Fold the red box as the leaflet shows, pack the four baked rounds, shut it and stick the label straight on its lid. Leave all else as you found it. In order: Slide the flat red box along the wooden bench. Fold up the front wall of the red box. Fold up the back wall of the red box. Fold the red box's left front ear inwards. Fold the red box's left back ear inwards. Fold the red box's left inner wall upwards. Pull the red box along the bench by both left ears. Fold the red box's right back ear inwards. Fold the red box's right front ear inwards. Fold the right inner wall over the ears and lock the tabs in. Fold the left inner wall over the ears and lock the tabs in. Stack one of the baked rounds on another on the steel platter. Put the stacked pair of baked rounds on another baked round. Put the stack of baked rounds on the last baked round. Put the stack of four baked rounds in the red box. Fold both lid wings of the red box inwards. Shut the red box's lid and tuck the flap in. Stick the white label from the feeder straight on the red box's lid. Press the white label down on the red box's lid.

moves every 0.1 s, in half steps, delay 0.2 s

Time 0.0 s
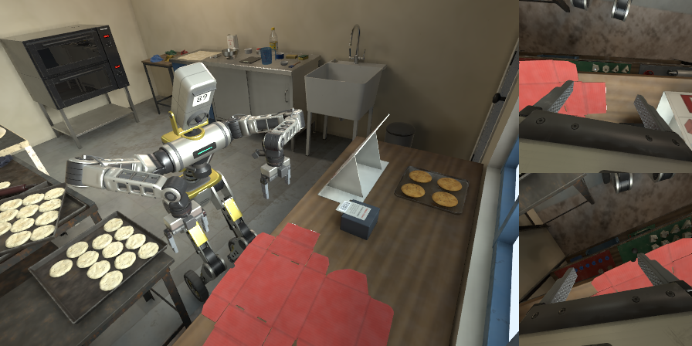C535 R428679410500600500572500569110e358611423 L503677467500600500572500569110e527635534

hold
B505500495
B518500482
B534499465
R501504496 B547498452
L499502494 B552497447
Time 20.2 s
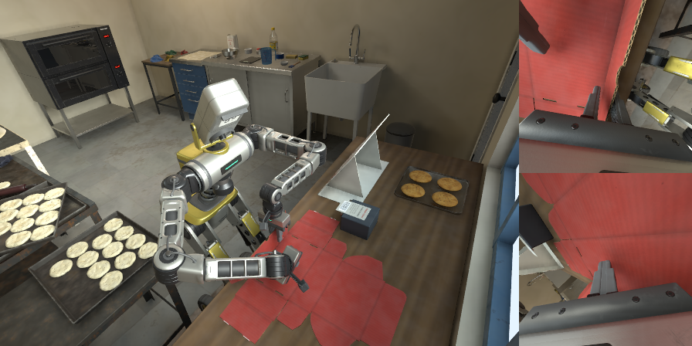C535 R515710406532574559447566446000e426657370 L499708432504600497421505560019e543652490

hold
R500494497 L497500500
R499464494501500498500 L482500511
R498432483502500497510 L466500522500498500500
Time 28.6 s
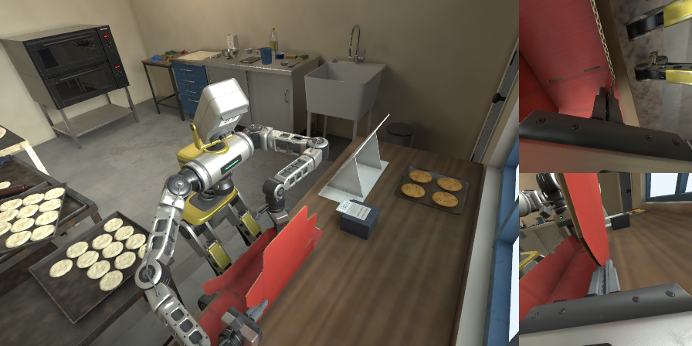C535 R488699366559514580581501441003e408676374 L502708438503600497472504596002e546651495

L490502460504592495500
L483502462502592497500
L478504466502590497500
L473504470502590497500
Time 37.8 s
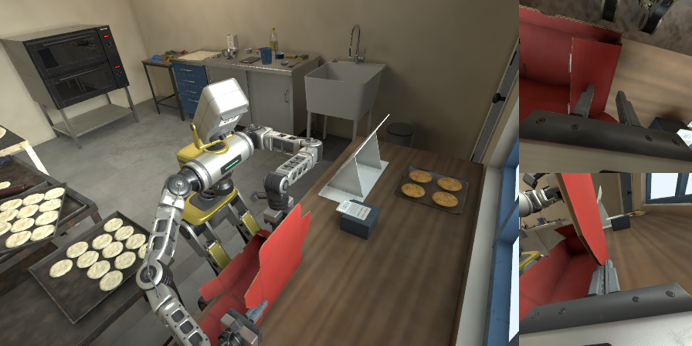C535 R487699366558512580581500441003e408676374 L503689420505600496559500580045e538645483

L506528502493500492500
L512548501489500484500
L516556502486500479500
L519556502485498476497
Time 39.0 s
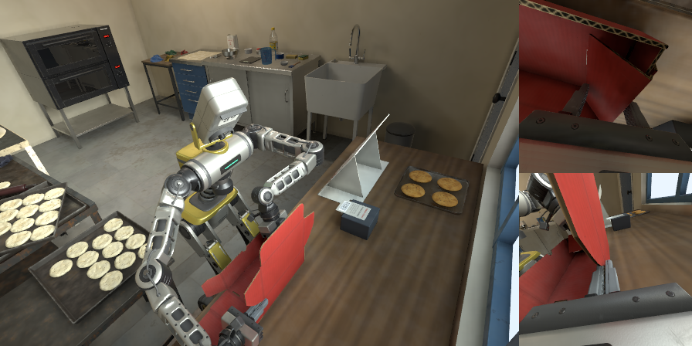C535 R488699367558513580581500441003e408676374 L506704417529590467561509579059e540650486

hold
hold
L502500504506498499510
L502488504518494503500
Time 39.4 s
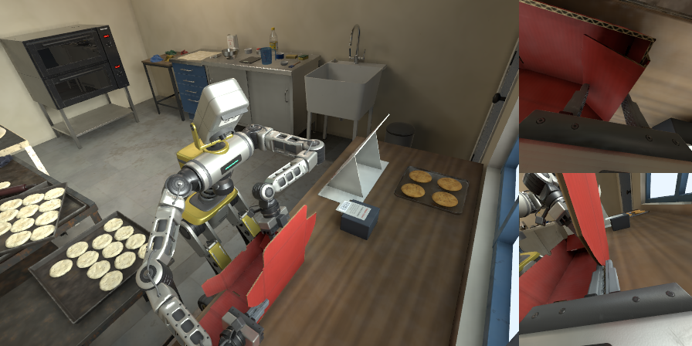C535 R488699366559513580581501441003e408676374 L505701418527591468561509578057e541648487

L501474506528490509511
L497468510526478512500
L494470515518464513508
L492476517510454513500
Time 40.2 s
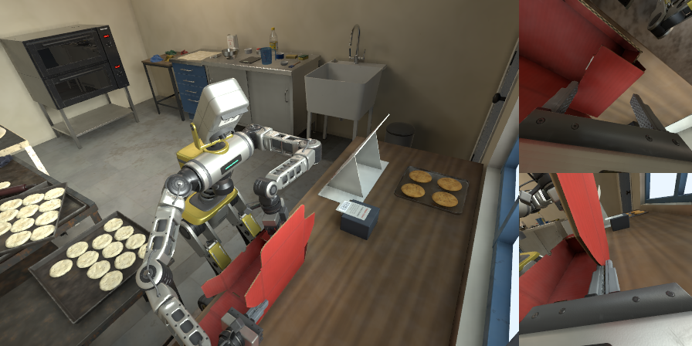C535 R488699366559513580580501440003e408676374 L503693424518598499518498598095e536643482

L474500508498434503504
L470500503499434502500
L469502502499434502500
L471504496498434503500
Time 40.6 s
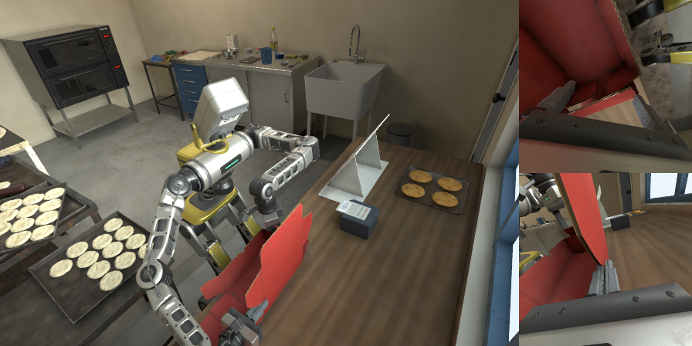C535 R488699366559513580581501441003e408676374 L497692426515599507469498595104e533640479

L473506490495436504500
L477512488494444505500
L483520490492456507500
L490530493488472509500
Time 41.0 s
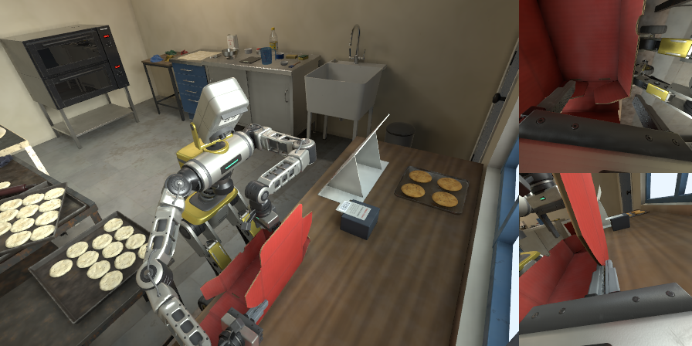C535 R488699366559513580581501441003e408676374 L491694424508599509430499571104e530641476

L496536495487486510492
L504524495491496508500
L508510493496500502486
L508502493
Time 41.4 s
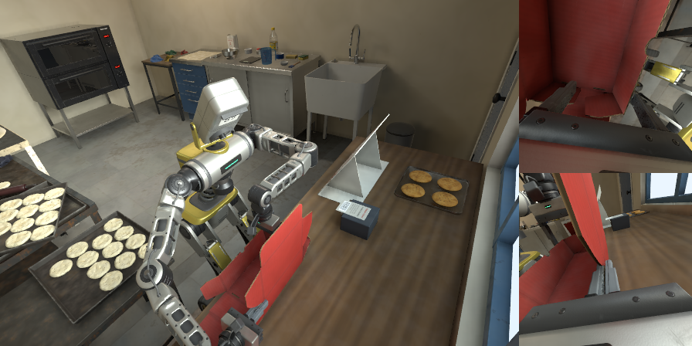C535 R488699366559513580581501441003e408676374 L490700423501600503421499561095e533645478

L508500493500500500491
L510500493
L510502493
L506502495
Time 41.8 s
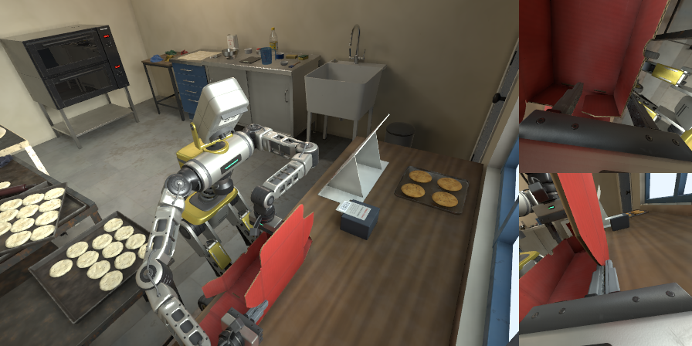C535 R488699366559513580580500440003e408676374 L492700422501600502421499561077e534646479

hold
hold
L501470498500506497504
L504446498498514496494
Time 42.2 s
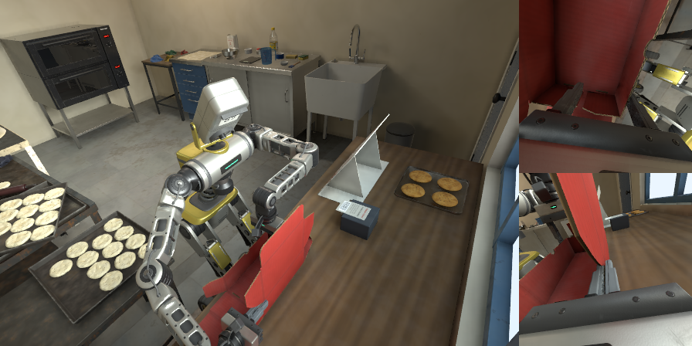C535 R488699366559513580580500440003e408676374 L492700421501600502421499561077e534646479

L514456498497536490500
L526482499498558483491
L531494498496570479500
L531496498496572479491
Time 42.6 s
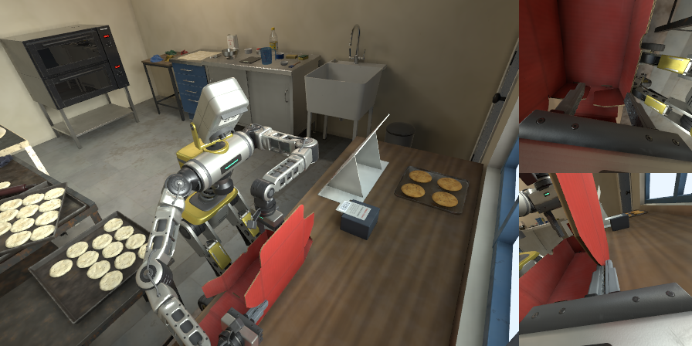C535 R488699366559513580580500440003e408676374 L495692421508600499439506579062e533640479

L528500499497572478500
L526502499498570476494
L526504502503568472500
L526506505507568470493
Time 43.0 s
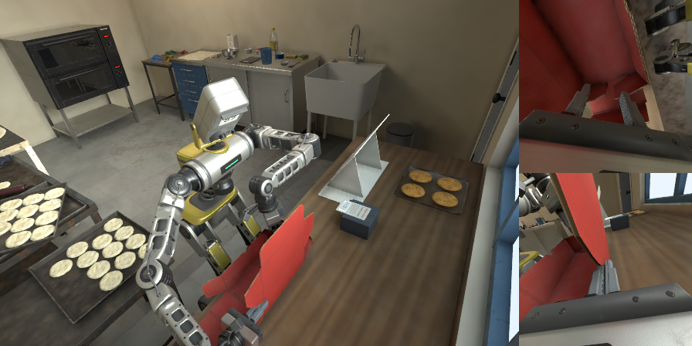C535 R488699366559513580580500440003e408676374 L501691421522597488490514598047e536637483

L525506504507568468500
L525508504507566468496
L520516503507558470500
L516524502506546475500
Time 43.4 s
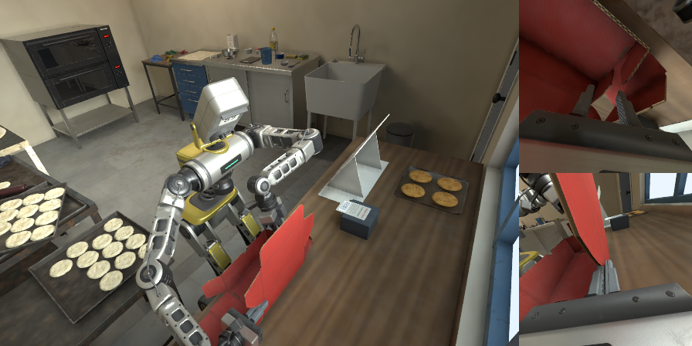C535 R488699366559513580580500440003e408676374 L506693421534592479535508593036e537635484

L509536502504526485500
L503544500
L500548500500502500500
L500546500
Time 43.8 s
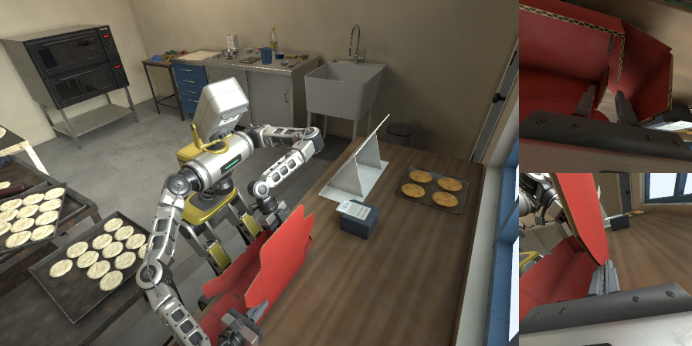C535 R488699366559513580580500440003e408676374 L509700422541587472560497580036e538636485

L500530500
hold
hold
L500502500
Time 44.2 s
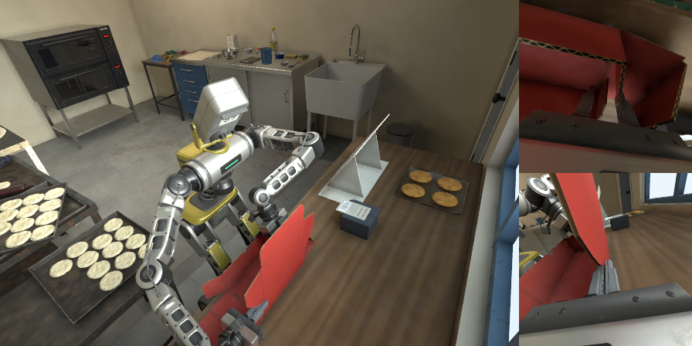C535 R488699366559513580580500440003e408676374 L509706422541587472561497579036e538639484

hold
hold
hold
L500502497
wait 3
L499504502500500500494
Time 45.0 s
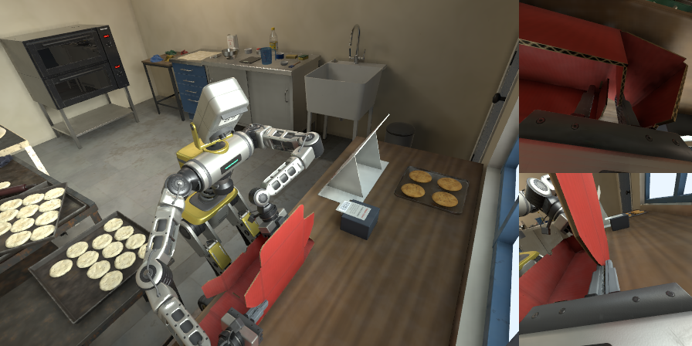C535 R488699366559513580580500440003e408676374 L509706422541587472561497579036e538639484

L498508503500500500464
L496508502
hold
hold
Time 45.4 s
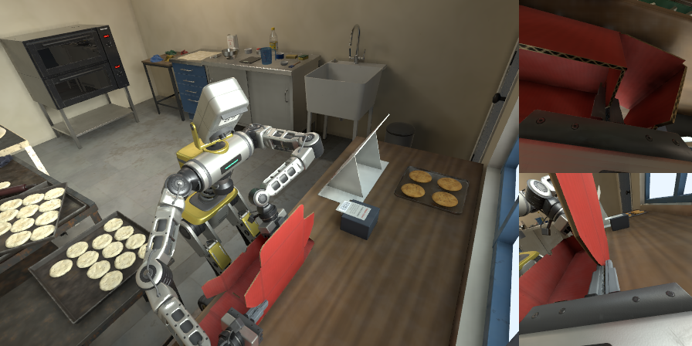C535 R488699366559513580580500440003e408676374 L508707422541587471561498580002e538639484

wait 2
L502506501
L503512500
L507520498
L510530497
L512536497
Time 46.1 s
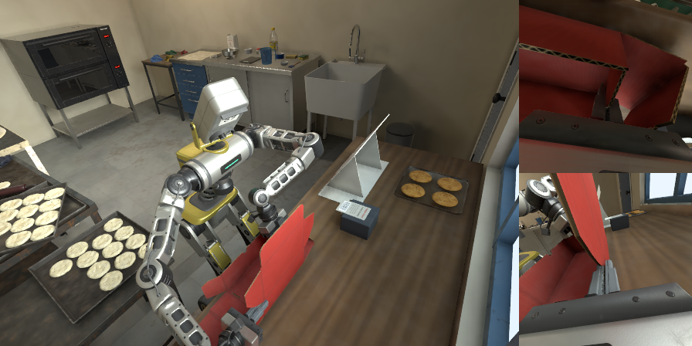C535 R488699366559513580580500440003e408676374 L508707422540587471561499579002e538640484

L513532500
hold
hold
hold
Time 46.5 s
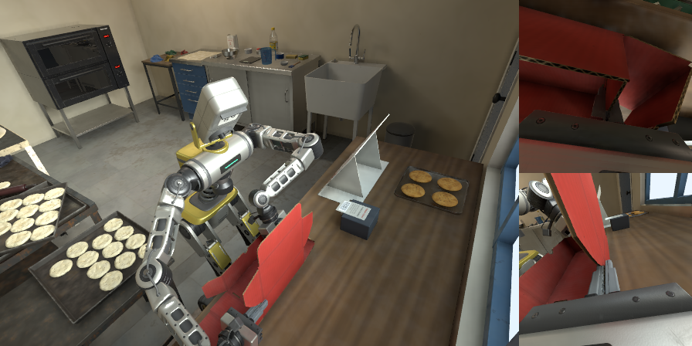C535 R487699366559513580580499441003e408676374 L508709421540586470561499579003e538641484

hold
hold
L509524502504498498506
hold
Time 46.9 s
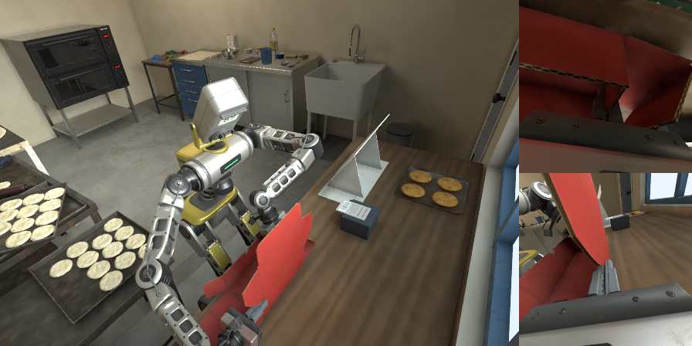C535 R487699366559513580580499441003e408676374 L509709421540586470561499579002e538641484

L507518500
L508516503
L508516503
hold
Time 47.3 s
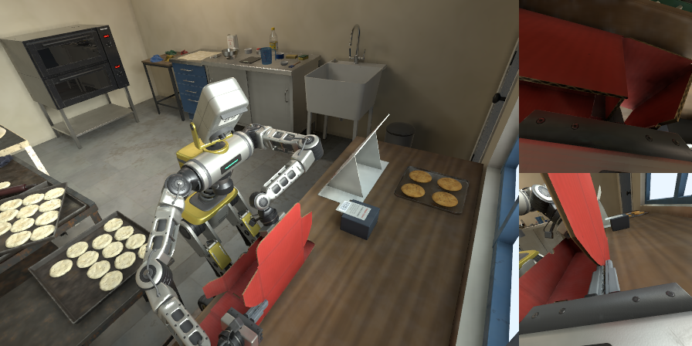C535 R488699366559513580580499441003e408676374 L509711421541586470560499580003e538642484

L506516502
hold
hold
hold
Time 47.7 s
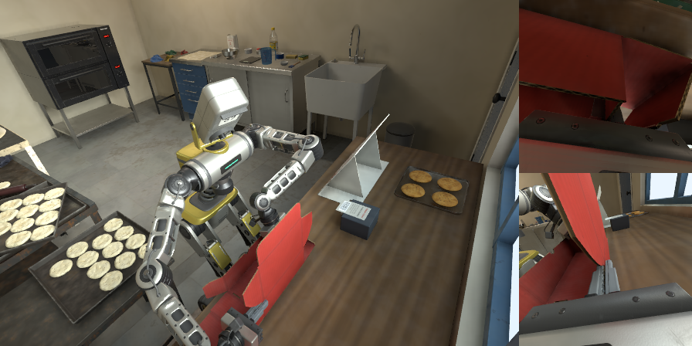C535 R488699366559513580580499441003e408676374 L509711421541586471560498580003e538642484

L503506502502500501490
R501504498502500501522 L500502503
hold
hold
hold
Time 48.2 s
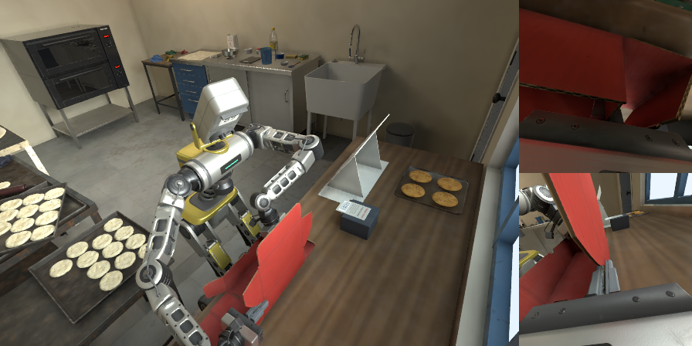C535 R488700366559513580580499440016e408676374 L509711421541586470560499580003e538642484

R502500501 L505502504
R510498507 L522500521
R519496514 L541500543
R527494518 L550500550
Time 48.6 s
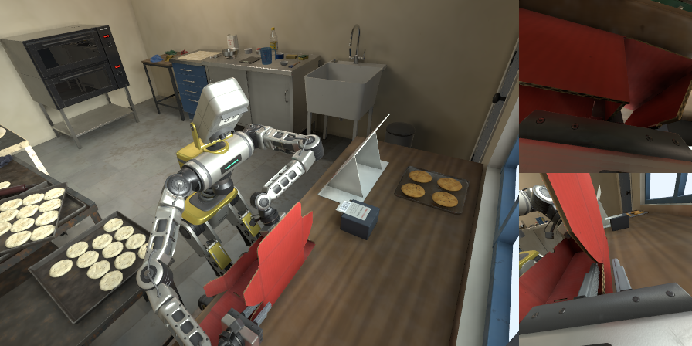C535 R488700366559513580580500440025e409676374 L510711422540586470561499579002e540641486

R527494518 L550500550
R525494516 L549500549504498498500
R525494516 L547498550
R524496518 L549498551
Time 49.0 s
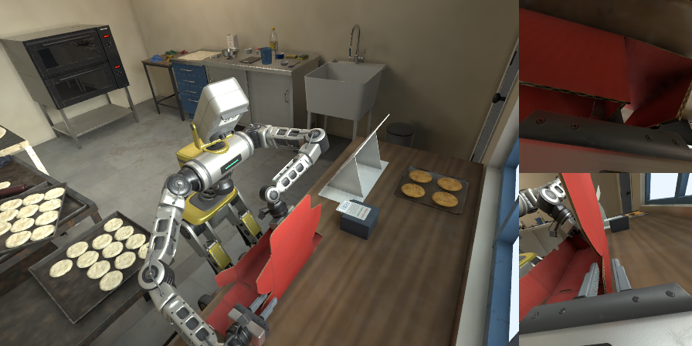C535 R493699369559513580580500441025e410676374 L519711431540587470561499579002e546640495

R526496519 L550500550
R526498515492498497500 L549500549
R524500508483496492493 L544500545
R515508496465494484500 L527500528
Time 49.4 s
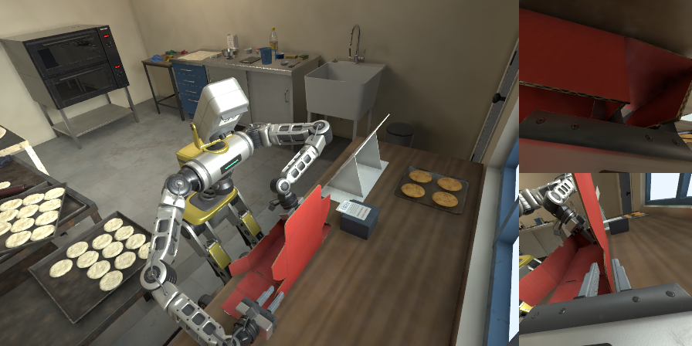C535 R499698373559513580581499441025e412677374 L531711443541587471560499580002e553638513

R509514484449492475494 L510500510
R505516474440490470500
R503516472437490471496
R505516474437490471500
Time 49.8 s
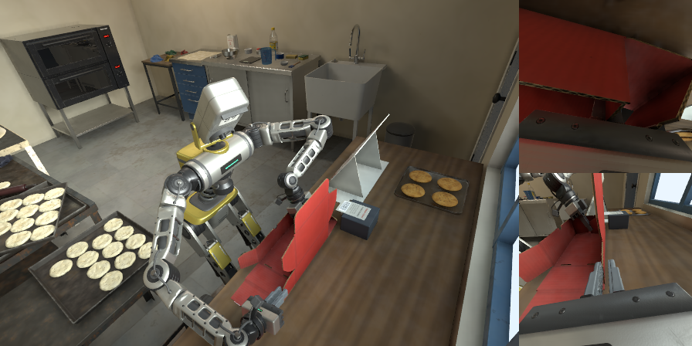C535 R502699372558528577581471449011e414675373 L535710448541587471560498580002e554638518

R505516474440490470495
R505514474445490474500
R504512478454492478500
R504508485466496485500
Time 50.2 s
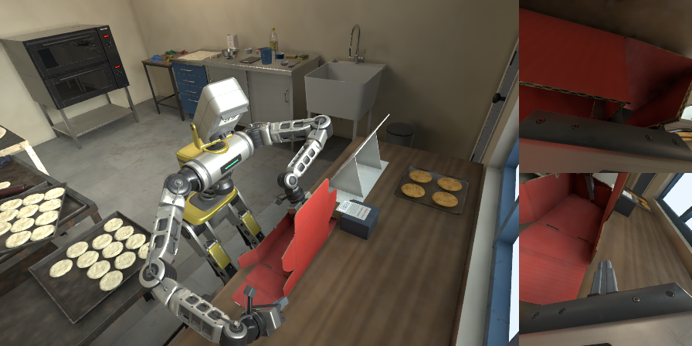C535 R503702367560546566575439473000e412673373 L536710448541587471560498580002e554638518

R502504491480498490500
R501502496489498494500
R500502497
hold
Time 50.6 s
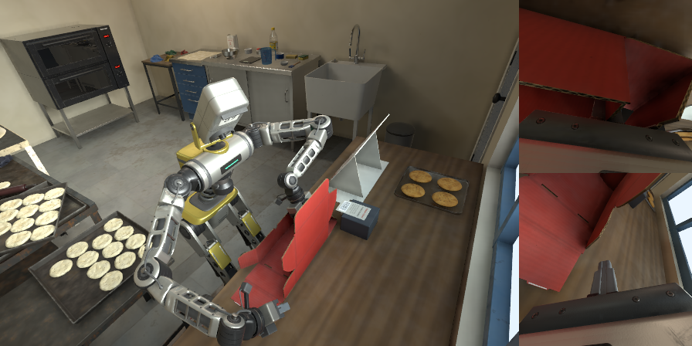C535 R504704363564554555567426495000e408672373 L535710448541587471560498580002e554638518

hold
R502502507478492489500 L502504501
R506504512456482479500e476490499 L502506501
R508506513444480475500
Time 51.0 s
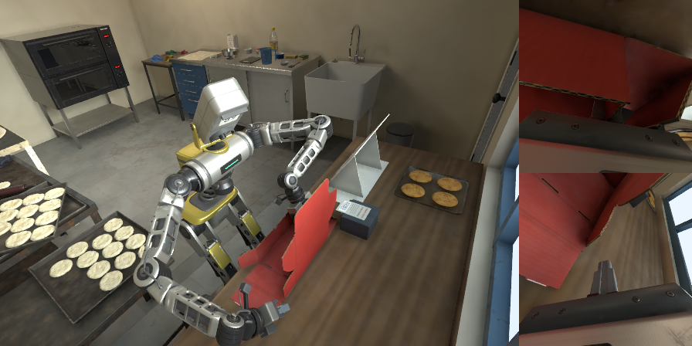C535 R504704363565555552564423502000e407672373 L536711448541587471560498580002e554638518

R509504514446480475500
R516504529456482479500
R523502542466488485500
R511502556478494493500
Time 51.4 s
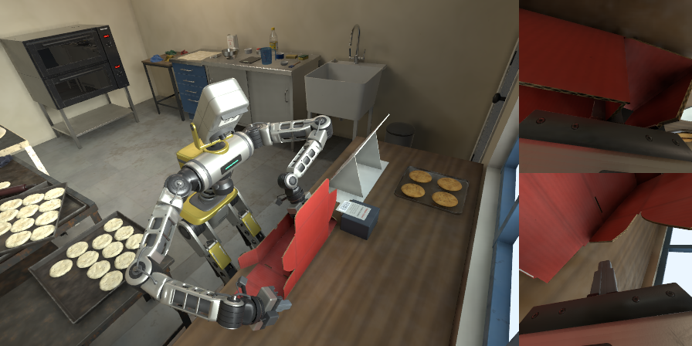C535 R506705368568562539547422541000e402671373 L536711448541587471560499580002e554639518

R492500561483496500500
R473500562478498503500
R465502564471500508500 L500502500
R473504567465500517500
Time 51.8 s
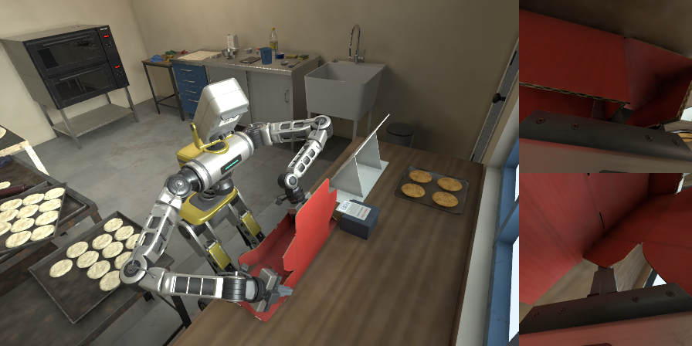C535 R505705380568566531544429555000e396668374 L536711448541587471560499580002e554639518

R488504566461502519500
R507502565462502521500
R522500561463502523500
R540498550466498519500
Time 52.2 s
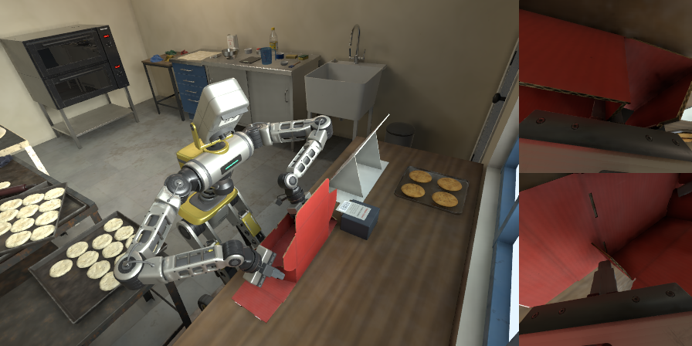C535 R502706394559580510552453571000e400667372 L535711448541586471560499580002e554639518

R553498539469494514500
R556498522473492510500
R550500507478494506500
R537500500486496502500
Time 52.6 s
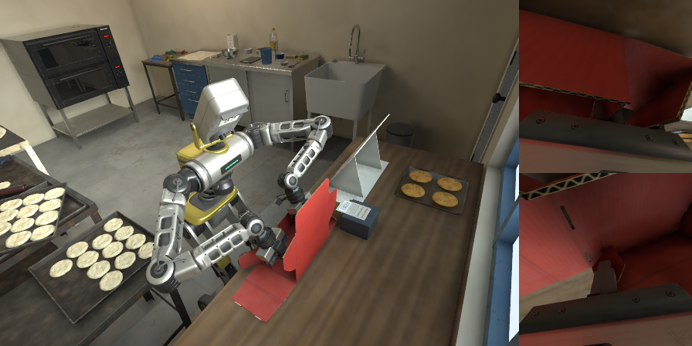C535 R511706402550586493554475580000e418670372 L535711448541587471560499580002e554639518

R526500499492496501500
hold
R504500498
hold
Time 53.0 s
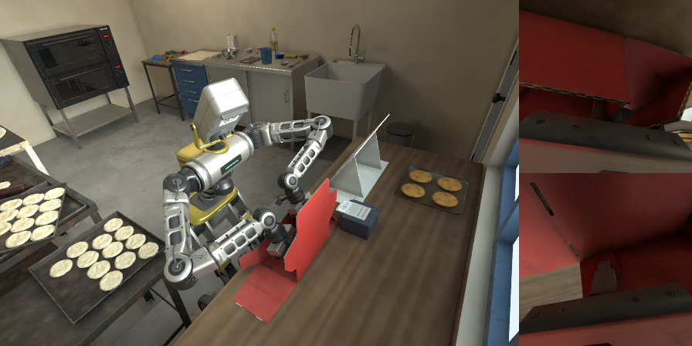C535 R518706403548587486552485584000e430670374 L536711448541587471560499580002e554639518

hold
R462484507508500509500
R422468514516500519500
R407450511521498526500
R411442509527498530500
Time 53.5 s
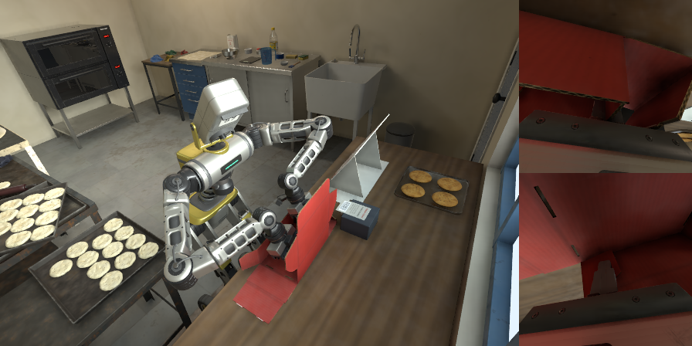C535 R512703403544589489553484583000e426668372 L536711448541587471560499580002e554639518

R406446515531498533500
R399460525531498533500
R390480538532500531500
R385500547531500528500
